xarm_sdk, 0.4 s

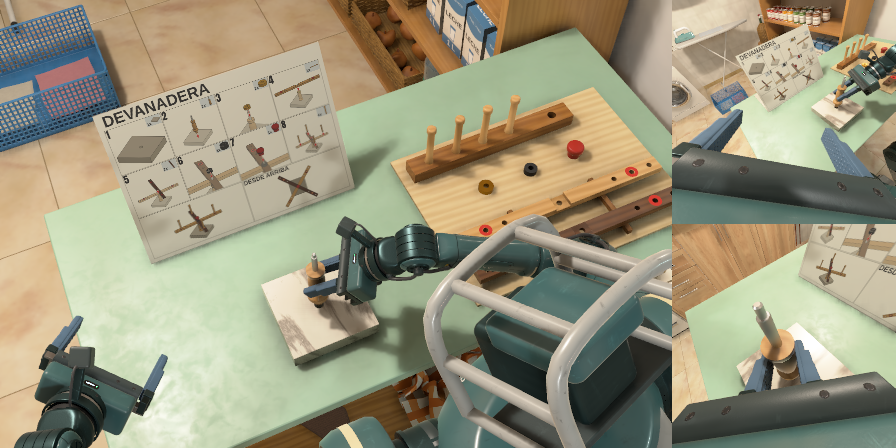R 471 130 107, 39 71 -59, 88 -47 1, 29. L 359 439 336, 76 -44 -48, -63 -69 -36, 110. Base. Camera -190 323 1291, 53 -19 -83, -39 -92 -4
right.set_servo_cartesian([470.7, 130.3, 107.1, 178.8, -53.6, 62.9])
right.set_gripper_position(221)
left.set_servo_cartesian([358.7, 438.9, 335.8, -142.9, -52.9, -73.3])
left.set_gripper_position(850)
base.move(0.0, 0.0, 0.0)

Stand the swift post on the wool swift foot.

right.set_servo_cartesian([470.4, 130.9, 103.2, 179.6, -53.7, 62.8])
right.set_gripper_position(0)
left.set_servo_cartesian([358.7, 438.8, 335.5, -142.9, -52.9, -73.3])
base.move(-0.2, -0.2, 0.0)
